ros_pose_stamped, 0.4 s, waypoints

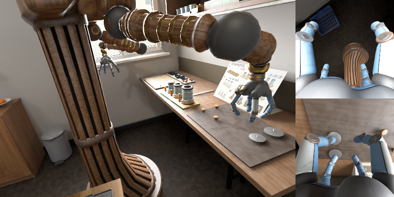R 559 -565 133, 0 1 -100, 83 56 0, 84, tips 0 -52 179, 52 0 179, 0 52 179, -51 0 179. L 267 686 210, 0 0 -100, 100 7 0, 195, tips 0 110 179, 110 0 179, 0 -110 179, -110 0 179. Base. Camera -200 -908 570, 45 80 -39, 84 -52 -12
right_pose: {position: {x: 0.5585, y: -0.5653, z: 0.1331}, orientation: {x: -0.467, y: -0.884, z: -0.003, w: 0.005}}
right_gripper: {position: 0.0840}
right_thumb: {thumb_x: 0.0000, thumb_y: -0.0519, thumb_z: 0.1786}
right_index: {index_x: 0.0517, index_y: 0.0003, index_z: 0.1786}
right_middle: {middle_x: -0.0002, middle_y: 0.0517, middle_z: 0.1791}
right_ring: {ring_x: -0.0512, ring_y: 0.0001, ring_z: 0.1792}
left_pose: {position: {x: 0.2670, y: 0.6860, z: 0.2103}, orientation: {x: -0.680, y: -0.733, z: -0.002, w: 0.001}}
left_gripper: {position: 0.1954}
left_thumb: {thumb_x: 0.0000, thumb_y: 0.1097, thumb_z: 0.1788}
left_index: {index_x: 0.1098, index_y: 0.0000, index_z: 0.1788}
left_middle: {middle_x: 0.0000, middle_y: -0.1098, middle_z: 0.1788}
left_ring: {ring_x: -0.1098, ring_y: 0.0000, ring_z: 0.1788}
base: {forward: 0.0000, left: 0.0000, turn_left: 0.000}

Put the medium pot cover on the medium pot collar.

right_pose: {position: {x: 0.5505, y: -0.6187, z: 0.0776}, orientation: {x: -0.468, y: -0.884, z: 0.000, w: 0.002}}
right_gripper: {position: 0.0842}
right_thumb: {thumb_x: 0.0000, thumb_y: -0.0520, thumb_z: 0.1786}
right_index: {index_x: 0.0519, index_y: 0.0004, index_z: 0.1786}
right_middle: {middle_x: -0.0003, middle_y: 0.0518, middle_z: 0.1790}
right_ring: {ring_x: -0.0514, ring_y: 0.0001, ring_z: 0.1791}
left_pose: {position: {x: 0.2671, y: 0.6856, z: 0.2102}, orientation: {x: -0.680, y: -0.733, z: -0.001, w: 0.001}}
base: {forward: 0.0000, left: 0.0001, turn_left: 0.000}
